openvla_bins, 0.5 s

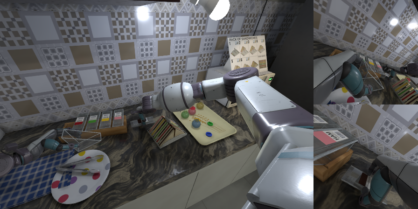R -108 125 927, -3 83 56, -33 -54 78, 26, tips 24 26 134, 25 89 135, 9 55 79. L -394 173 621, 82 19 54, 37 53 -76, 51, tips 22 -23 153, 31 -94 155, 6 -94 155. Base. Head -34 35. Camera 651, 0 -82 -57

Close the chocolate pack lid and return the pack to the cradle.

128 103 68 115 104 155 24 128 128 128 128 128 128 128 128 128 191 140 146 130 129 126 78 128 128 128 128 128 128 128 128 128 128 128 128 128 128
